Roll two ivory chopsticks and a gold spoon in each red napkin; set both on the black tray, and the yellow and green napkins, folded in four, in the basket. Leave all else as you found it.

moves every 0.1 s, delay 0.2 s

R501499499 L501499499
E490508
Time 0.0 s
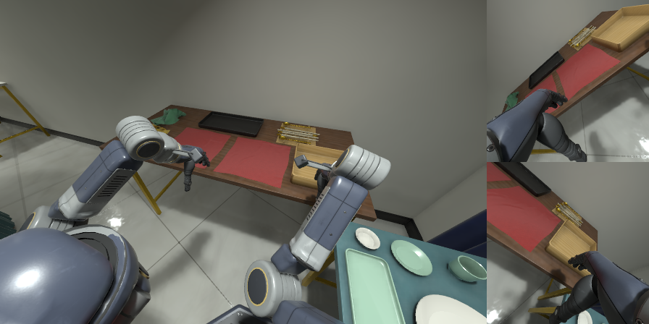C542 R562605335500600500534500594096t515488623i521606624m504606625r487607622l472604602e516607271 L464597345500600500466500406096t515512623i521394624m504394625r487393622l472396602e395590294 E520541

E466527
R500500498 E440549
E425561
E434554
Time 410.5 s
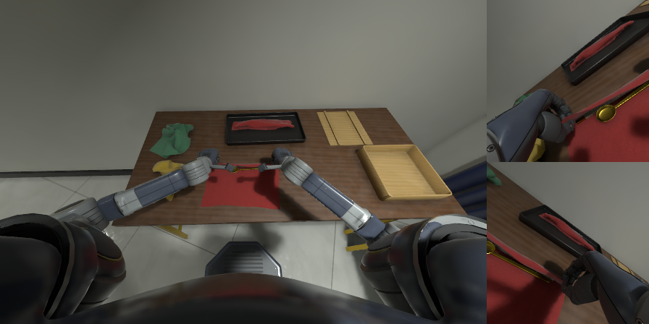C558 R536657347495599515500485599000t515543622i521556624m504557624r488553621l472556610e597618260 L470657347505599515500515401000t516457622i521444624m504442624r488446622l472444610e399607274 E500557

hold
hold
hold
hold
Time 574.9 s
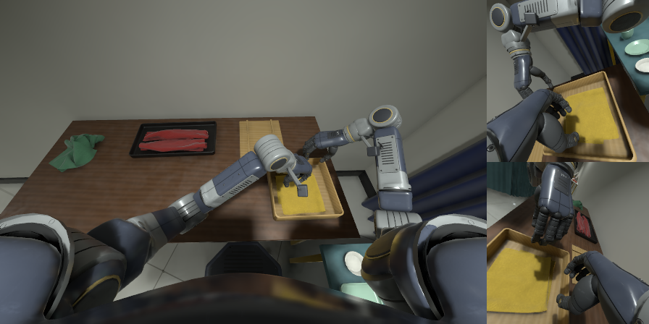C558 R571633340493600494404495526042t515519624i521575625m504575625r487576622l473577609e599613270 L544631314502600496410500456041t515481624i521425626m504425625r487425622l472422610e459623283 E500557

R490496505501508502500r500501500l500501500 L464495507500488496500t500501500i500499500m500499500r500499500
R487496505502509502500e497504497 L462496508500488496500
R485496505502510502500 L461496509499487496500t500502500i500499500m500499500r500498500l500499500
R484497505502510502500 L459496510499486495500
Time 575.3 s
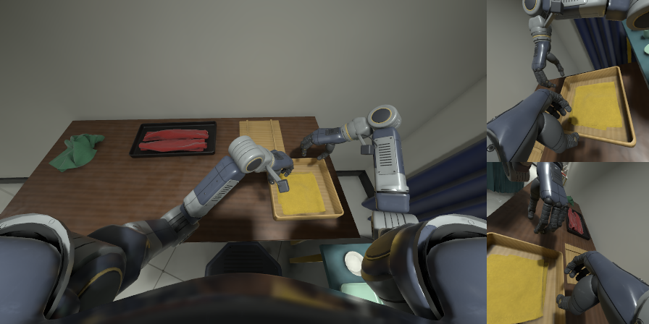C558 R568632343491599496407493537043t515518624i521576625m504576625r487576622l473578609e598614270 L530629317509600496420505440043t515482624i521424626m504424625r487424622l472422610e452628274 E500557

R482497506502509503500t500499500i500501500m500501500 L458497511500486495500i500499500m500499500l500498500
R480497506502510503500 L457497511500486496500
R480497506502510503500r501501500l500501500 L457497510499486496500t501501500i500499500m500499500r500499500
R480497506502510504500 L457497510499487495500
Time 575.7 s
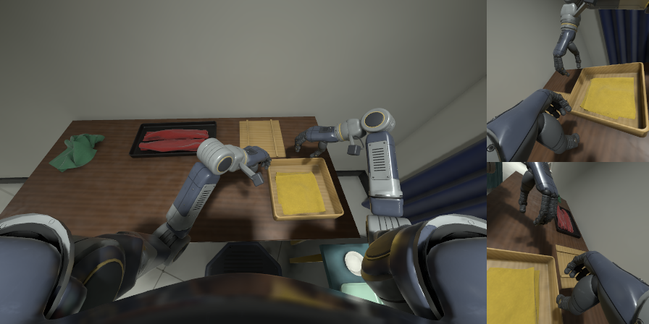C558 R561630346487599500414489549044t515518624i521576625m504576625r487576622l473579609e595617268 L513627322517598498435510425046t514484624i521423626m504423625r487422622l472420610e447632263 E500557

R479497506502510504500t500499500r500501500 L457497511499487495500t500501500i500499500m500499500l501499500
R479497506503509504500 L458497511499487496500t500501500
R480498505503509504500 L460498510500487496500t500501500i500499500m500499500r501499500
R480498505502509503500 L462498510500488496500t500501500
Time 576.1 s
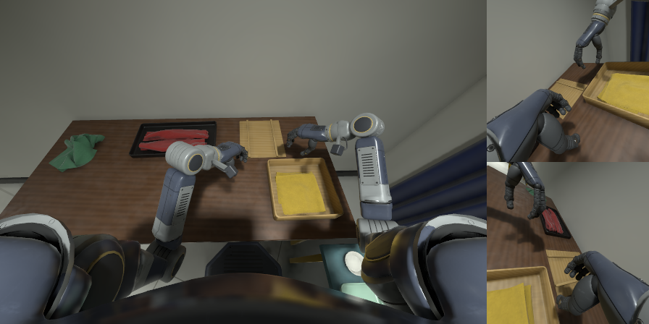C558 R552629349482598505423483562045t515517624i521577625m504577625r488577622l473580610e590621266 L495626327525597501452513413047t515484624i521422626m504422625r487421621l472419610e446633254 E500557

R480498505502508503500i500501500m500501500 L463498509499488496500t500501500i500499500m500499500r500499500l500499500
R482498504502508503500 L465498509499489496500
R483499504502507503500 L468498508500490497500t500501500i500499500m500499500r500499500
R485499504502507503500 L472499507500491497500
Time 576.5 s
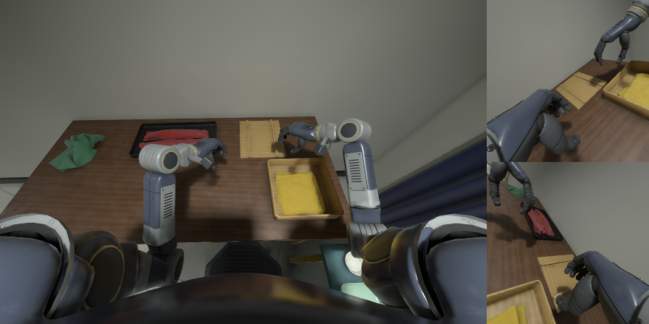C558 R543628352478597511433477571046t515517624i521577625m504577625r487577622l473580610e585624265 L478625332531595505470514406049t515485624i521421626m504421625r488421621l473418610e446634250 E500557

R486499503501506503500 L476499506500492498500
R489498502501505502500 L480499505500494498500
R491499501501504502500r500501500l500501500 L484499504500495498500i500499500
R494499500501502501500 L489499502500496499500
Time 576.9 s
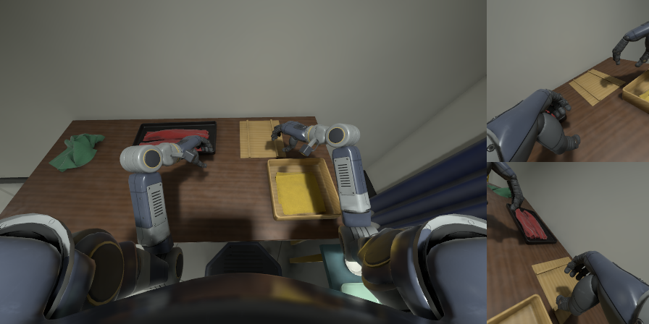C558 R537628354475596515442472577046t515517624i521577625m504578625r487577622l473580610e581626264 L466624336534594509484515402051t515486624i521421626m504420625r488420621l473418610e446634250 E500557

R496499500501501501500 L493499501
L496499500500499500500
hold
hold
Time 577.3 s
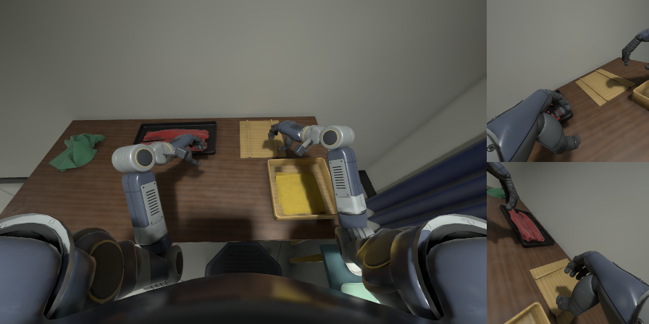C558 R534628355473595517446470579046t515517624i521577625m504578625r487578622l473580610e579627263 L461624338535593511490515402051t515486624i521420626m504420625r488420621l473418610e446634251 E500557

hold
hold
L501500499
R501500499 L502500499
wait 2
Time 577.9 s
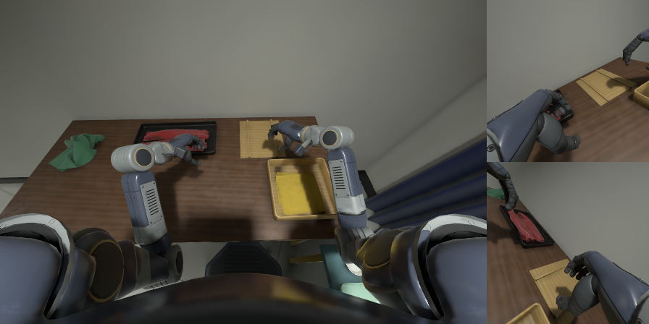C558 R534628355473595518446470579046t515517624i521577625m504578625r487578622l473580610e579627263 L461624338535593511491515402051t515486624i521420626m504420625r488420621l473418610e446633251 E500557

hold
B500501500
B500506500
B500512500
B499519500
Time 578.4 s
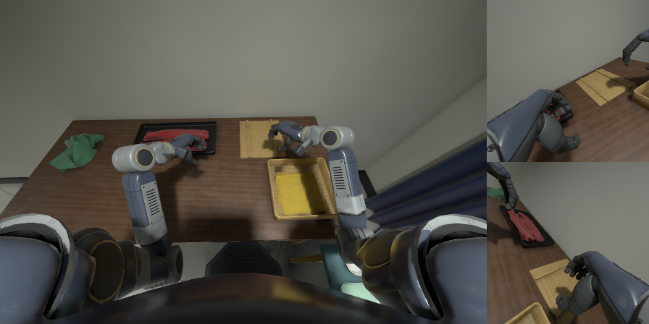C558 R534628355473595518446470579046t515517624i521577625m504578625r487578622l473580610e579627263 L461624338535593511491515402051t515486624i521420626m504420625r488420621l473418610e446634250 E500557

R496499499500500499500 B499525500
B499532500
B499537500
B498542500
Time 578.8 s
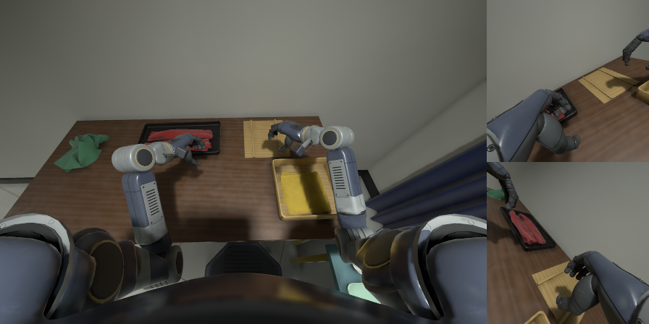C558 R533628355473595518446470579046t515517624i521577625m504578625r487578622l473580610e578627263 L460624338535593511491515402051t515486624i521420626m504420625r488420621l473418610e445633250 E500557

B498547500
B498552500
B498556501
B498560501
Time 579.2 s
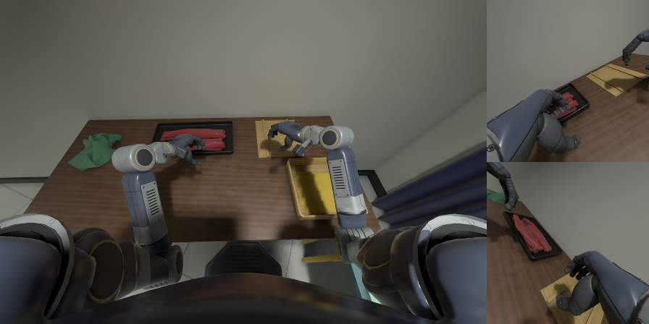C558 R533628355473595517446470579046t515517624i521577625m504578625r487578622l473580610e578627263 L461624338535593511491515402051t515486624i521420626m504420625r488420621l473418610e445633250 E500557

B498563500
B498566500
B498569500
B497570500
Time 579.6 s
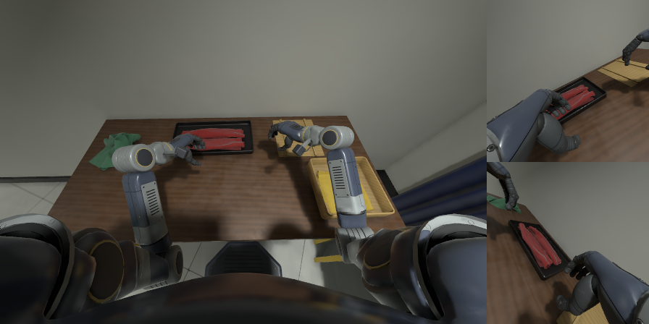C558 R534628355473595518446470579046t515517624i521577625m504578625r487578622l473580610e579627263 L461624338535593511491515402051t515486624i521420626m504420625r488420621l473418610e446634250 E500557

B497571500
B497572501
B498572500
B498571500
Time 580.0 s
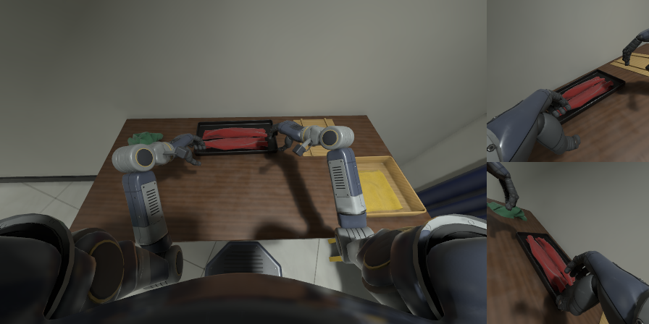C558 R534628355474595517446470579046t515517624i521577625m504578625r487578622l473580610e579627263 L461624338535593511491515402051t515486624i521420626m504420625r488420621l473418610e446633250 E500557

B498570500
B497569501
B497566500
R501499498 B498563500
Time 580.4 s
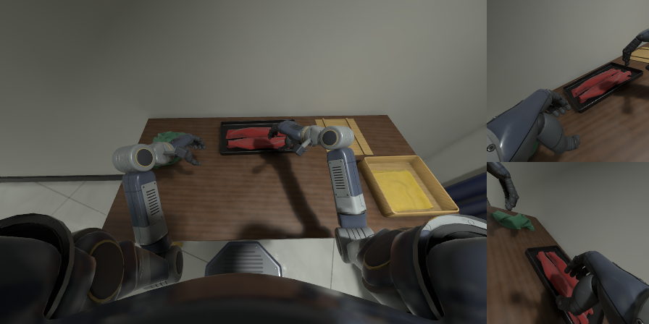C558 R534628355474595517446470579046t515517624i521577625m504578625r487578622l473580610e579627263 L461624338535593511491515402051t515486624i521420626m504420625r488420621l473418610e446633250 E500557

B498560500
B498556500
B498552500
B499547500
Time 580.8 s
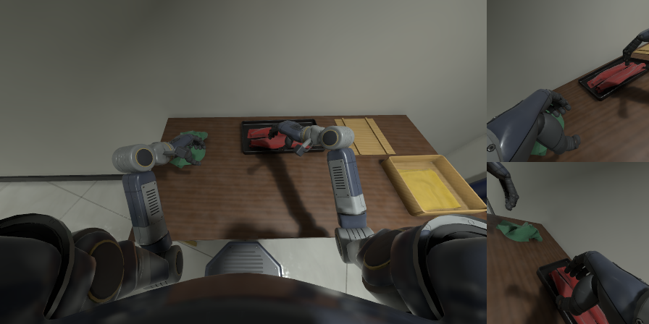C558 R534628355474595518446470579046t515517624i521577625m504578625r487578622l473580610e579627263 L461624338535593511491515402051t515486624i521420626m504420625r488420621l473418610e446634251 E500557

B499542500
B499536501
B498531501
B499525500
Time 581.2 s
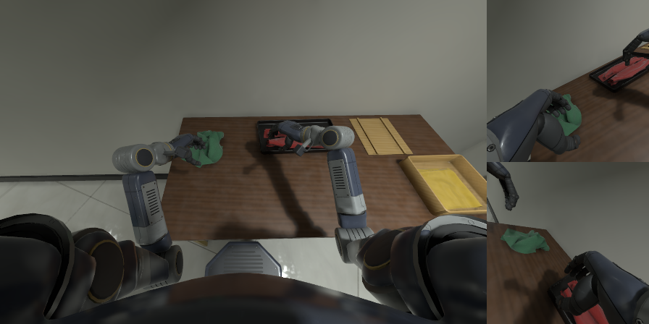C558 R534628355474595518446470579046t515517624i521577625m504578625r487578622l473580610e580627263 L461624338536593511491515402051t515486624i521420626m504420625r488420621l473418610e447634251 E500557

B499518499
B500512500
hold
hold
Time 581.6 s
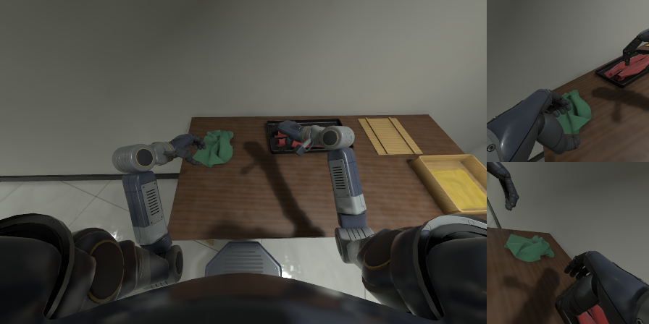C558 R534628355474595518446471579046t515517624i521577625m504578625r487578622l473580610e580627263 L461624338536593511491515402051t515486624i521420626m504420625r488420621l473418610e447634251 E500557

hold
hold
hold
hold
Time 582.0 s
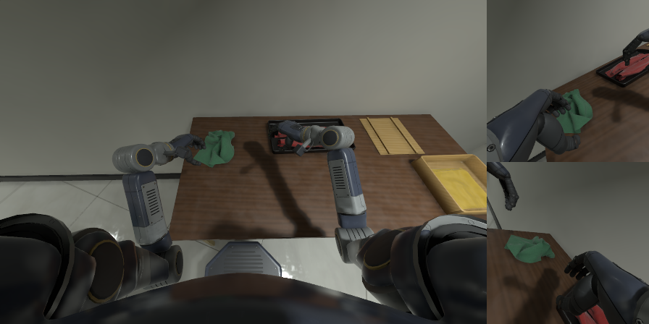C558 R534628355474595517446470579046t515517624i521577625m504578625r487578622l473580610e579627263 L461624338535593511490515402051t515486624i521420626m504420625r488420621l473418610e446633250 E500557

hold
hold
hold
R498500500500499499500 L500501500500499500500
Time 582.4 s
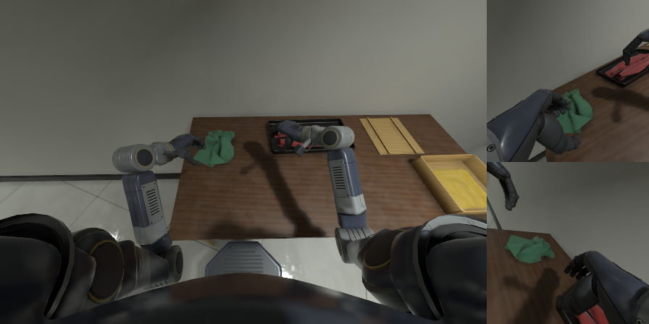C558 R534628355474595518446470579046t515517624i521577625m504578625r487578622l473580610e579627263 L461624338535593511491515402051t515486624i521420626m504420625r488420621l473418610e446634250 E500557

R495502501499497498500 L498503502500498501500
R490504503498495497500 L497506506499497502500
R486505506498492496500r500499500l500499500 L496509509498496503500i500501500m500501500
R483507508498490495500 L495512511498495504500
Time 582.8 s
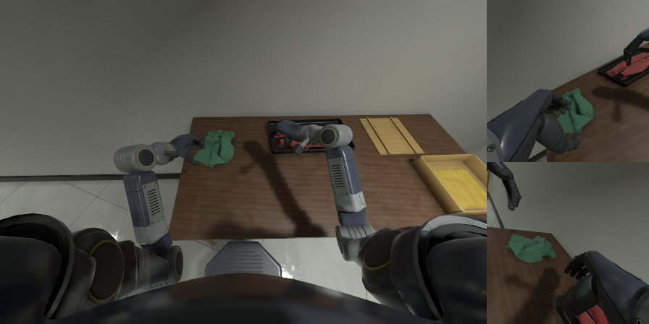C558 R533629356475596516443472577046t515517624i521577625m504578625r487578622l473580610e580626265 L460625339534593511492515401051t515486624i521420626m504420625r488420621l473418610e446634250 E500557

R480509509497489494500i500499500m500499500 L495514513498495504500t500499500r500501500l500501500
R477510509496487493500 L494516515497494504500i500501500
R475511511496486492500t500501500 L493517517497492505500r500502500l500502500
R473512512497485492500 L493518518497491506500t500495500i500503500m500502500
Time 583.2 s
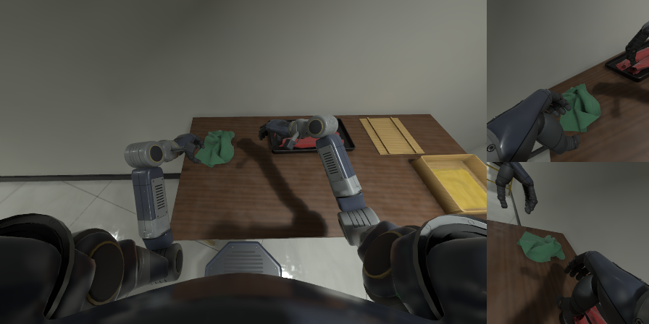C558 R525633360481598508429481568046t515516624i521577625m504577625r487577622l473580610e582622274 L458631344528595510499511401050t515486624i521421626m504421625r488420621l473418610e446633252 E500557

R472512512496484491500i500499500r500499500l500499500 L492519518497492506500t500498500i500502500
R472512511496484491500m500499500 L492520518497492506500t500496500i500503500
R472512511496484491500 L492519519498492506500t500499500i500501500r500501500l500501500
R473512511496485492500 L493519518498492506500t500501500m500501500
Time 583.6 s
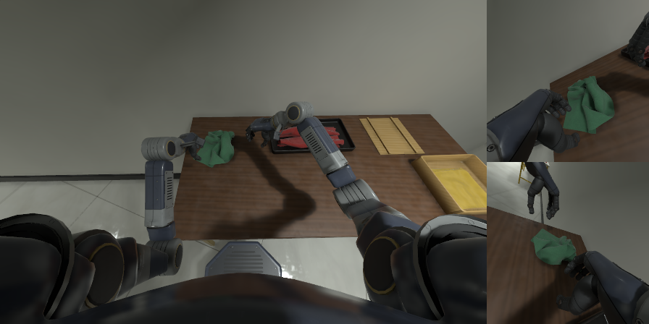C558 R514638365494600498414496550045t515517624i521576625m504577625r487577622l473579609e580612290 L454640352519598508511506401045t515483624i521423626m504422625r488422621l473420610e445633256 E500557

R474511511496486492500i500499500r500499500l499499500 L494518517497492505500t500501500r500501500l500501500
R476511510497487493500t500501500 L494516515497493505500r500501500
R478510509498488494500 L494514514498494504500t500499500i500501500l500501500
R482508507498490494500 L495512512499494504500m500501500
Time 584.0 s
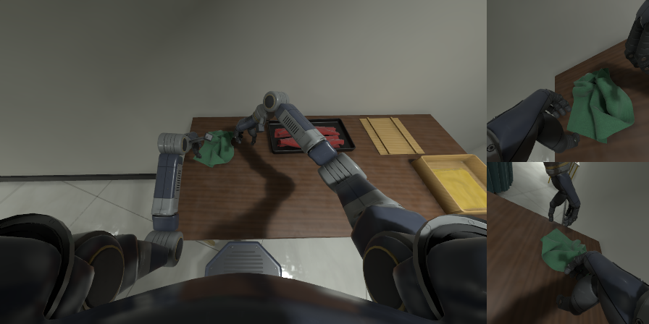C558 R502644370508599492405510529044t515517624i521575625m504576625r487576622l472578609e569602305 L451648360510599505522502402044t515483624i521424626m504423625r488423621l473421610e444632261 E500557

R486506505498492495500 L496510509499495503500
R490504503498494497500m500499500 L498507506499497502500
R494502501499496498500 L499504504499498502500
hold
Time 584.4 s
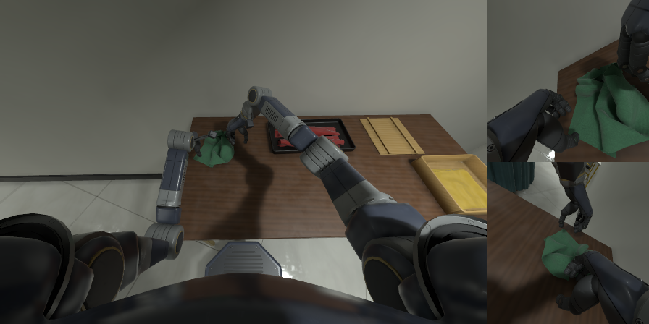C558 R495647373517598490403519515043t515518624i521575625m504576625r487576622l472578610e555592312 L449654365505600503530501404043t515482624i521425626m504424625r488423622l473421610e444631265 E500557

R500499499
hold
hold
R500503499 L500502499
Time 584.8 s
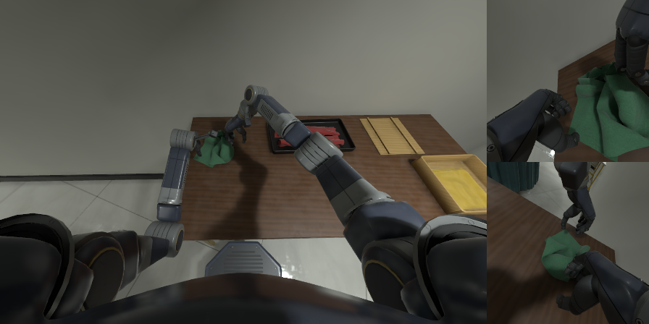C558 R494648373519598489403520512042t515518624i521575625m504575625r487576622l472578610e551590313 L449655366503600502531501405042t515482624i521425626m504424625r488423622l473421610e444630267 E500557

R500508499 L500506499
R499513499 L500510499
R498517499 L500512499
R497519499 L500514499
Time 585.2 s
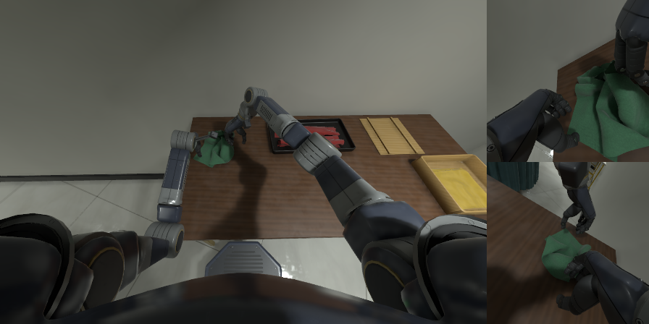C558 R494650373519598489403520512042t515518624i521575625m504575625r487576622l472578610e550590313 L449656366503600502531501405042t515482624i521425626m504424625r488423622l473421610e444630266 E500557

R498519499 L500515499
R498517499 L501513499
R499514499 L501510499
R501510499 L500507499
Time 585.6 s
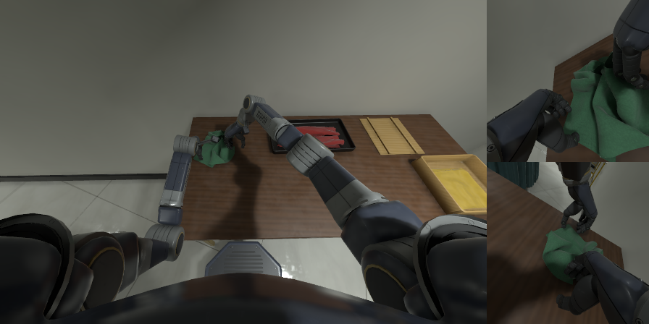C558 R493659374519598489403520512042t515518624i521575625m504575625r487576622l472578610e545591312 L448663366503600502531501405042t515482624i521425626m504424625r488423622l473421610e445631265 E500557

R501507498 L500505499
R502506498 L500503499
R502505498 L501503499
R501503498 L501503498
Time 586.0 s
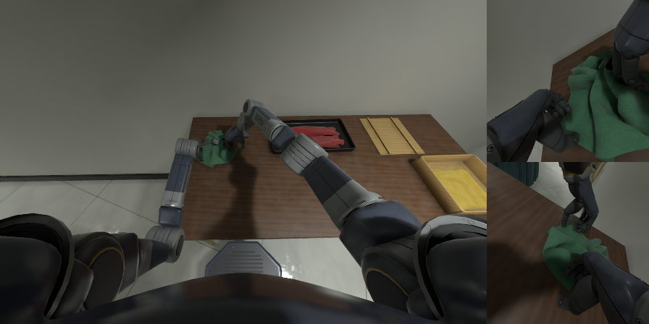C558 R493664374519598489403520512042t515518624i521575625m504575625r487576622l472578610e541590312 L448666367503600502531501405042t515482624i521425626m504425625r488423622l473421610e445631264 E500557

R501502498 L500504498
Lm500499500
Rm500501500
Lt500501500
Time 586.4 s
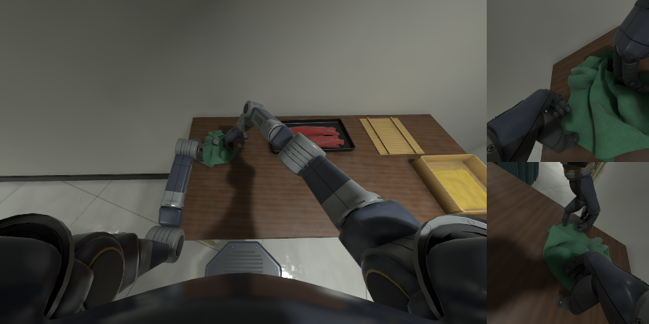C558 R493665374518598490403519512042t515518624i521575625m504574625r487576622l472578610e539589312 L448666367503600502531501405042t515482624i521425626m504424625r488423622l473421610e445631264 E500557

R502501498
Li500501500r500503500l500503500
Rm499502501 Lt500496500i500503500m500501500r500507500l500506500
Lt501491499i500505499m500502500
Lt501488499i500506499m500503500l500504500
Rm500502501 Lt501489499i500505499m500503500r500502500l500503500
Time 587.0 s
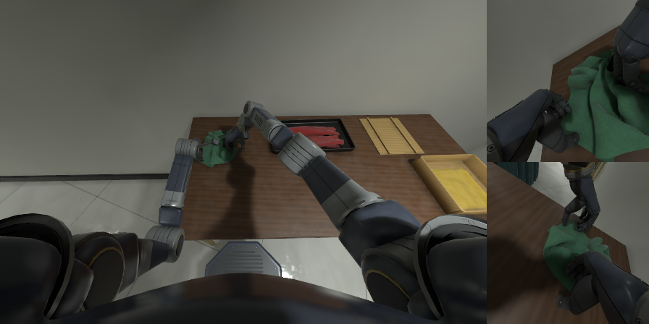C558 R493665375518598490403519512042t515518624i521575625m504575625r487576622l472578610e539589312 L448666367503600502531501405041t515481624i521427626m504425625r488428622l472426610e445631264 E500557

Lt500492499i500504500m500504500r500503500l500503500
L501503498t500496499i500503500m500504500r500504500l500504500
Lt500499500i500503500r500504500l500504500
Lt500501501m500502501r500504500l500503500
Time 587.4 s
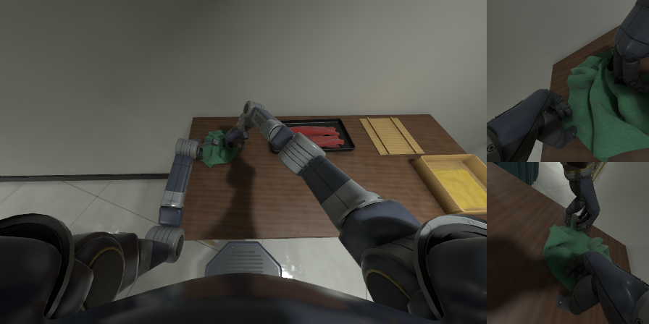C558 R493665374518598490403519512042t515518624i521575625m504574625r487576622l472578610e539589312 L448666367503600503531502405023t516469623i521433625m504429624r488432621l472430610e445631264 E500557

Rm500503502 Lt500500501m500502501l500502500
Lt500499500i500502500m500502500r500502500l500502500
Lt500497499i500503500m500503500r500502500l500503500
Rm500504501 Lt500496499i500503500m500503500
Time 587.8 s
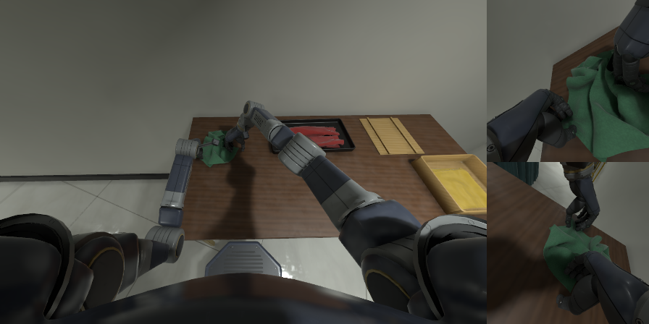C558 R493665375518598490403519512042t515518624i521575625m504574625r487576622l472578610e539589312 L448666367503600503531502405019t516468623i521435625m504432625r488436621l472434610e445631264 E500557

Lt500496499i500503499m500503500r500502500
Lt500496499i500503499m500502500l500501500
Lt500496499i500503499m500502500r500502500l500502500
hold
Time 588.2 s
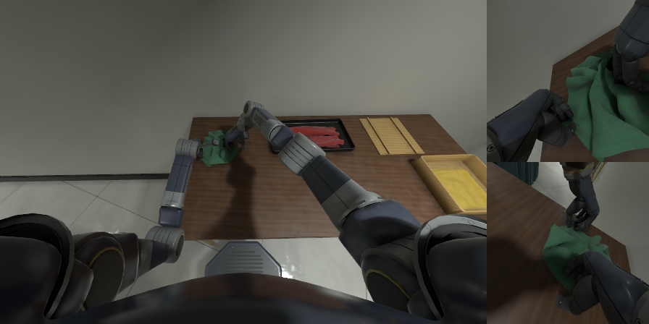C558 R493665375518598490403519512042t515518624i521575625m504574625r487576622l472578610e539589312 L448666367503600503531502405012t516464622i521439624m504435624r488439621l472437610e445631264 E500557

Rm499504501 Lm500501501
Lm500501501r500501500
Rm499505501 Lt500499500i500501500l500501500
hold
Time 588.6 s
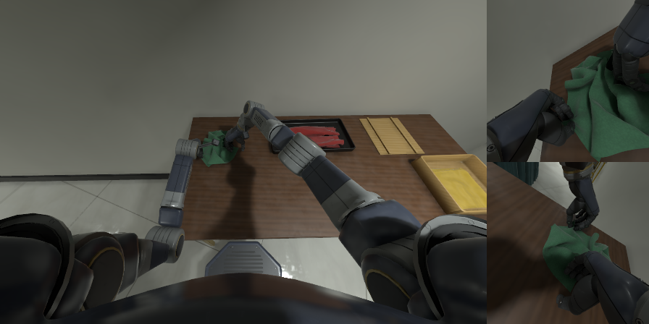C558 R493665375518598490403519512042t515518624i521575625m504575625r487576622l472578610e539589312 L448666367503600503531502405007t516461621i521441623m504437624r488440621l472438610e445631264 E500557

Lt500498500i500502500m500501500r500501500
Ll500501500
Lt500498500r500502500
Li499502500m500501501l501501500
Lt500498500l501501500
Rm500504502 Lm500501501r500501500l500502500
Li500502500m500501501r500502500
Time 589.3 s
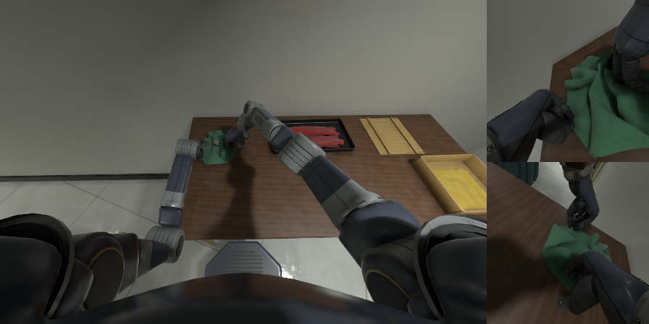C558 R493665375518598490403519512042t515518624i521575625m504575625r487576622l472578610e539589312 L448666367503600503531502405003t516459622i521443624m504439623r488443621l472440610e445631264 E500557

Lt500501500i500501500l500502500
Lt500498499i500503499m500501500
Rm500505501 Lt500497499m500501500r500501500
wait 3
R502502496
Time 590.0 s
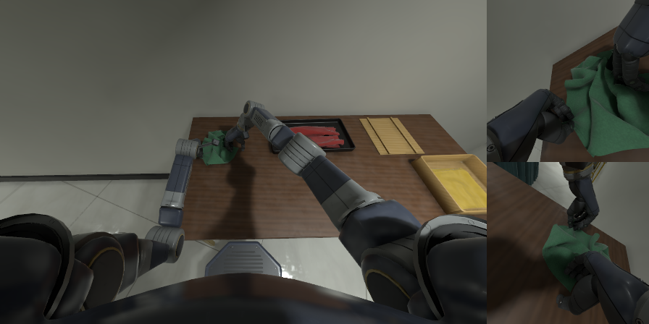C558 R493665375518598490403519512042t515518624i521575625m504575625r487576622l472578610e539589312 L448666367503600503531501405000t515458622i521444624m504442624r488445621l472443610e445631264 E500557

R503502496500501500500
R506502495500503499500
R509502494500503499500
R511502493499504499500
R513502492499506499500m500501501e523511496
